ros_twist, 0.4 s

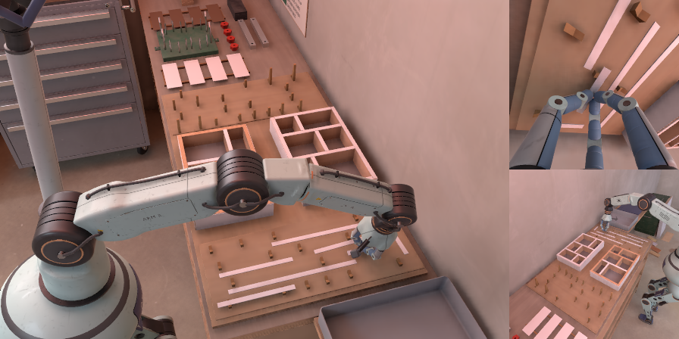R 656 -49 41, -1 28 -96, -1 96 28, 2, tips 0 -11 147, 6 5 147, -7 5 147. Base. Camera 197 -683 1079, 17 67 -72, 97 -25 0

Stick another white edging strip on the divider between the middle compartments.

twist: {linear: {x: -0.001, y: 0.000, z: 0.011}, angular: {x: 0.00, y: 0.00, z: 0.00}}
gripper: {position: 0.000}
thumb: {thumb_x: 0.000, thumb_y: 0.000, thumb_z: 0.000}
index: {index_x: 0.000, index_y: 0.000, index_z: 0.000}
middle: {middle_x: 0.003, middle_y: -0.002, middle_z: -0.002}
cmd_vel: {linear: {x: 0.000, y: 0.000}, angular: {z: 0.000}}
